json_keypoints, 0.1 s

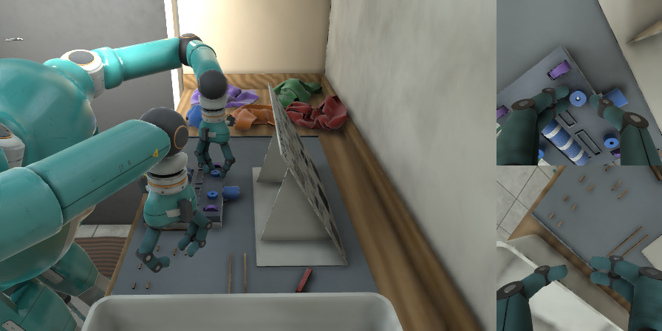R 379 -281 133, 0 0 -100, 68 73 0, 29, tips 0 -24 130, 12 22 130, -12 22 131. L 421 143 65, -1 -1 -100, 79 -61 0, 30, tips 0 24 146, 12 -24 147, -12 -23 146. Base. Camera 490 -807 606, 2 87 -49, 100 -2 0
{"right": {"points": [378.9, -280.5, 253.0, 361.7, -298.7, 133.1, 395.5, -262.7, 133.0], "thumb": [0.0, -24.1, 129.9], "index": [11.5, 22.4, 130.4], "middle": [-11.5, 22.4, 130.8]}, "left": {"points": [422.3, 144.4, 185.3, 441.2, 127.8, 65.3, 401.4, 158.5, 65.3], "thumb": [0.0, 24.1, 145.8], "index": [11.5, -23.6, 146.8], "middle": [-11.5, -22.9, 146.5]}, "base": [0.0, 0.0, 0.000]}

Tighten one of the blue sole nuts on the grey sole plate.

{"right": {"points": [378.6, -280.5, 253.1, 361.4, -298.7, 133.1, 395.2, -262.7, 133.0], "thumb": [0.0, -24.0, 129.9], "index": [11.5, 22.5, 130.2], "middle": [-11.5, 23.0, 130.4]}, "left": {"points": [422.8, 145.0, 185.5, 447.0, 140.8, 65.3, 397.3, 148.0, 65.6], "thumb": [0.0, 23.5, 145.3], "index": [11.5, -23.6, 146.1], "middle": [-11.5, -22.7, 145.8]}, "base": [-0.1, 0.0, 0.000]}
